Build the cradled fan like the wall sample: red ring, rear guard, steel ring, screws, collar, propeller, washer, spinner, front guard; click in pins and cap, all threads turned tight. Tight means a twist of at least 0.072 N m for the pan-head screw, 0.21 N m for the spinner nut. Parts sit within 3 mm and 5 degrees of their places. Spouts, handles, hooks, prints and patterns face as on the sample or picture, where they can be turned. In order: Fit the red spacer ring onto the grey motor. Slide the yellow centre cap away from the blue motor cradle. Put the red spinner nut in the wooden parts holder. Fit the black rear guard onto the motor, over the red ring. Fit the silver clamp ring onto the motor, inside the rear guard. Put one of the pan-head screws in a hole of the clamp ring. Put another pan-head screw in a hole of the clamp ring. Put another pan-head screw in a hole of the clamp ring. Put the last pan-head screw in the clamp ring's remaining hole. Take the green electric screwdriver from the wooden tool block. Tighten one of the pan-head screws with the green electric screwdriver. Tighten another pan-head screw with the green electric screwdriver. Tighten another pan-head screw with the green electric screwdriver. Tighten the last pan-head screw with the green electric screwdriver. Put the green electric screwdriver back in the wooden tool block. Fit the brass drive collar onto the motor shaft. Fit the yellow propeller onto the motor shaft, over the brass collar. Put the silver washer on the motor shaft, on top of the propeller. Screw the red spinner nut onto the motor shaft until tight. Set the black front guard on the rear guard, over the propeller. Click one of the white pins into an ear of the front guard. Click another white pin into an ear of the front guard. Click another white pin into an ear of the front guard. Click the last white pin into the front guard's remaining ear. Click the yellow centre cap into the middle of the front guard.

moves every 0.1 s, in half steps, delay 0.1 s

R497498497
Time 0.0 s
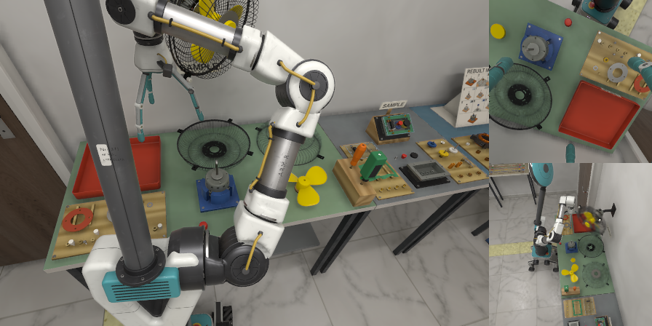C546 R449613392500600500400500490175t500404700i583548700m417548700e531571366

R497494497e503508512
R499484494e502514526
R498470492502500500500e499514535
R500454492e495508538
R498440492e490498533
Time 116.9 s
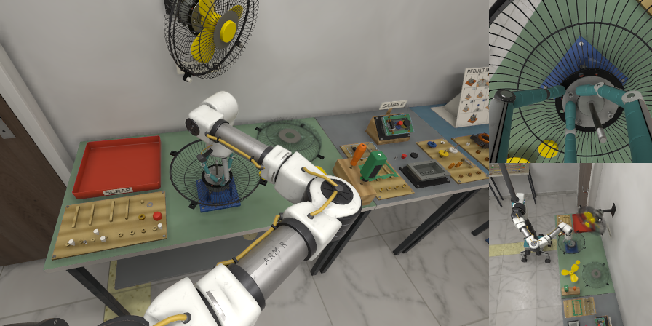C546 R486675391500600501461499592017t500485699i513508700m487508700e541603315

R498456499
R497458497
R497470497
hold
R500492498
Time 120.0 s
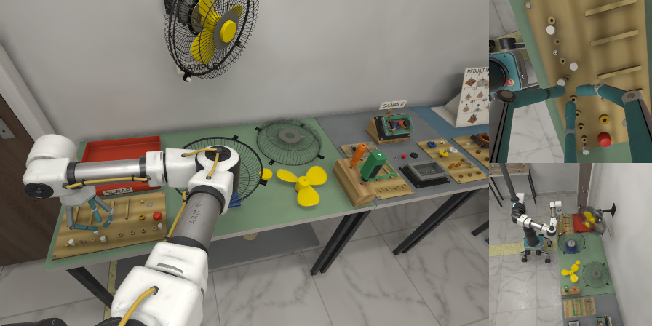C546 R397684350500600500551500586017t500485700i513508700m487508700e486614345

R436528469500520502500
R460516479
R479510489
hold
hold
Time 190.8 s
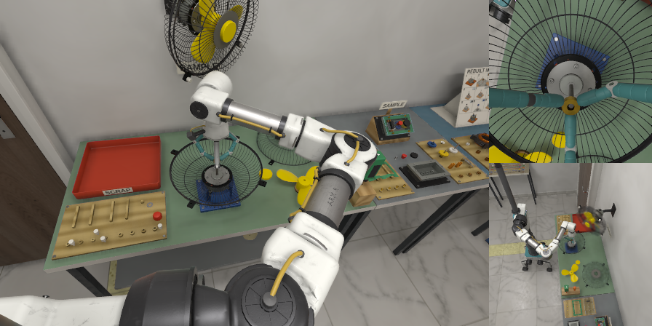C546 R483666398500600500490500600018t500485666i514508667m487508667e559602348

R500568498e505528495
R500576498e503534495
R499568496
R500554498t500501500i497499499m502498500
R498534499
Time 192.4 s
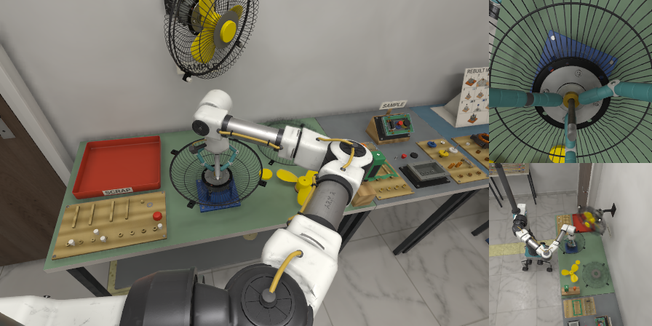C546 R483678398500600500490500600023t500482667i516509668m485508668e560607347

R497396497
R497420497
hold
Ri500501500
hold
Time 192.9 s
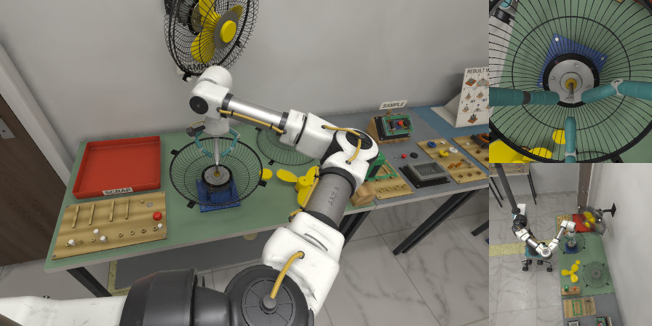C546 R483662398500600500490500600031t500478667i519510668m481511668e559600348

hold
hold
R525496500500494500500t500494500i504503499m496502499e521494486
R552498503500484500500t500489507i509505507m491505507e539494474
R584498507500474500500t500488513i510506513m490506513
R606498510500468500500t500493511
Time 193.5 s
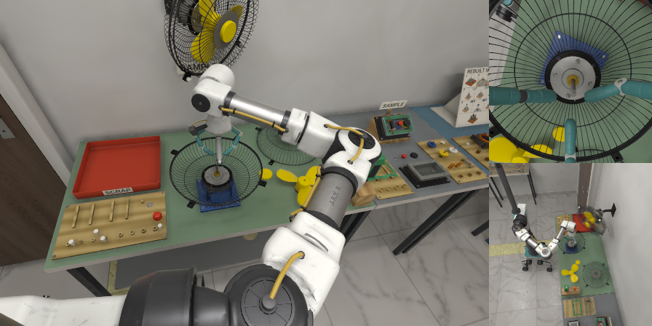C546 R486661399500600500487500599043t500472670i524514670m476514670e561599347

R621498513500464500500
R629498513502460500500
R633496512502458500500
R635498511500458500500
R635500511500458500500e557496440
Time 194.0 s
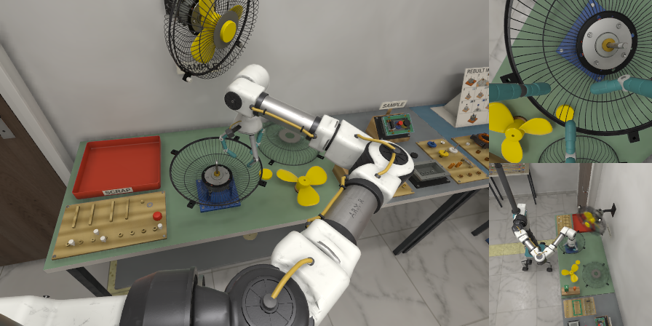C546 R509661402500600500464499593058t500464681i530518681m469518681e574599337

R633504514500458498500e550496444
R631516512500456498500e544498447
R627530511500456498500
R620550511500456500500
R612566511502456500500
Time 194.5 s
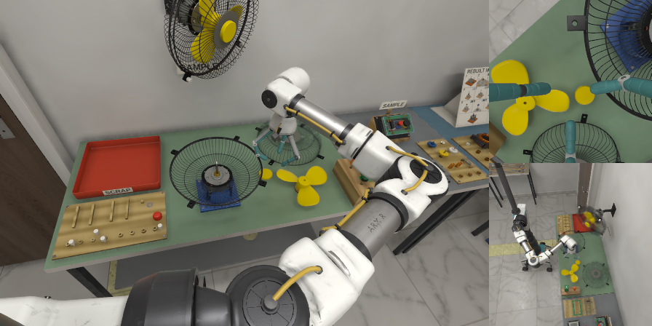C546 R533663404499600500441500580058t500464681i530518681m469518681e584599326

R606578510502456500500
R599582510501458498500
R591578508501462498500
R582570506501466498500
R567558504502472500500
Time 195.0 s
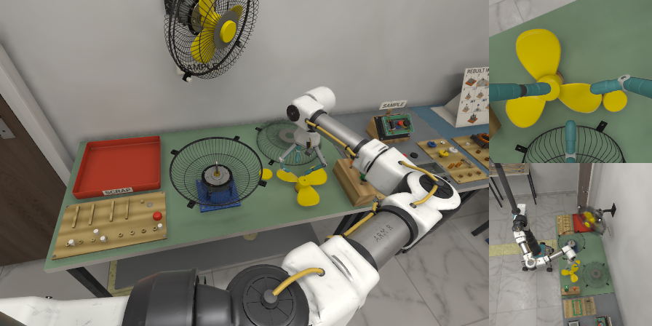C546 R557679407499600500418500558058t500464681i530518681m469518681e588603320

R552544503502478500500
R531528500
hold
R503502497
R500498498
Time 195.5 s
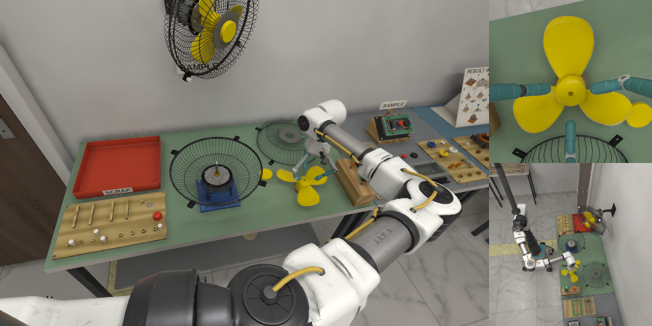C546 R567688408499600500411499545058t500464681i530518681m469518681e589606318

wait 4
R497496497500498500500
hold
hold
hold
R496518501
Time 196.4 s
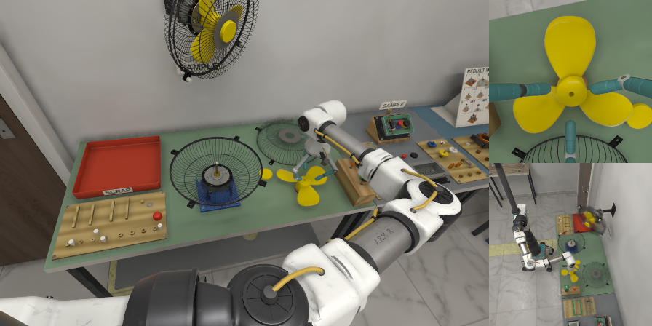C546 R567688408499600500411499545058t500464681i530518681m469518681e589606318

R495540503e489512515
R495562503e487516516
R497568503
R496560501
R498550499
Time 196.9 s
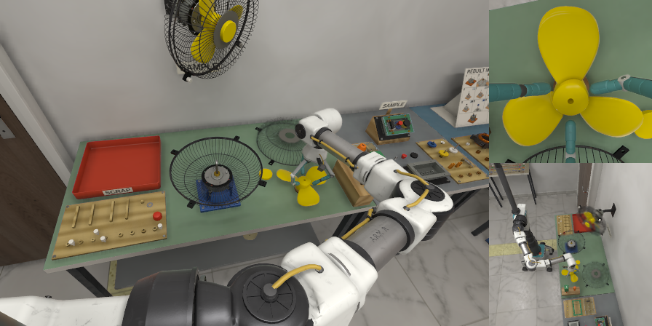C546 R567697409499600500411499545058t500464681i530518681m469518681e588608319

R498530499
hold
hold
hold
hold
Rt500503492i498498492m502498492
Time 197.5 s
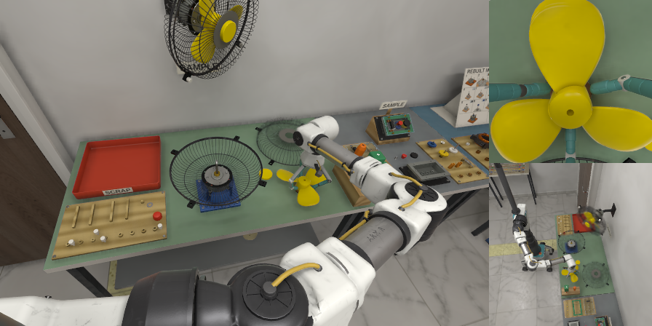C546 R567703409500600500411499545058t500464681i530518681m469518681e587610320

Rt500505487i496497487m504497487
Rt500505489i496498489m504498489
Rt500505495i496498495m504498495
Rt500502501i497498501m503498501
Rt500506500i492495499m509495499
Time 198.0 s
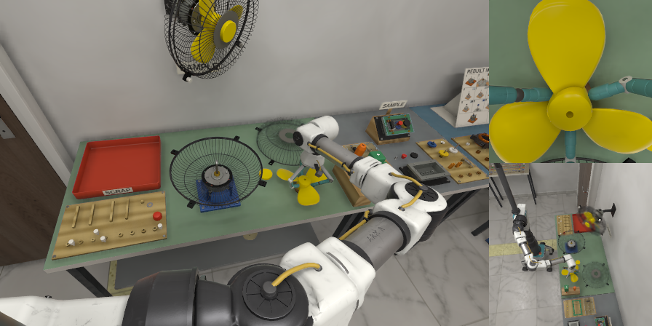C546 R567703409499600500411499545048t500470668i527516668m473515668e587610320

Rt500511497i486492496m514492496
Rt500512495i486492494m514492494
R500494498
R500480498
R497462497500502500500
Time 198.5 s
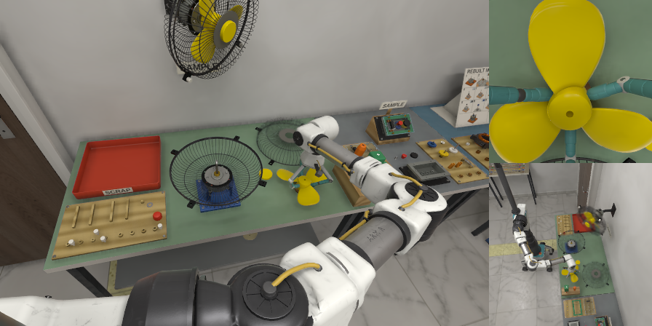C546 R567703409499600500411499545046t500471669i525514670m474515670e587610320

R491438496m514491494
R480418495
R463400493500504500500
R444388492500506498500
R429382489500508498500e495466514
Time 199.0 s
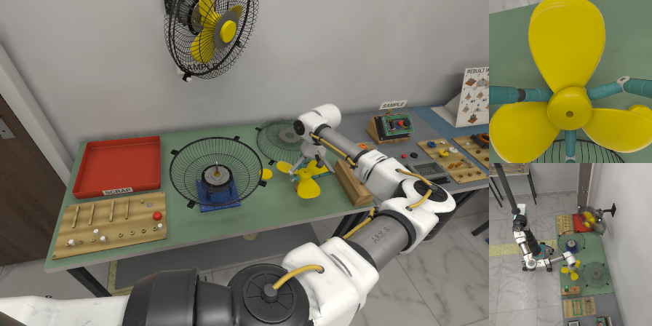C546 R563689409499600501411499546046t500471669i525514670m474515670e588607319

R418382488500510500500
R417380488500510500500
R416380486498510500500
R416380486498510500500
R414384487498510500500
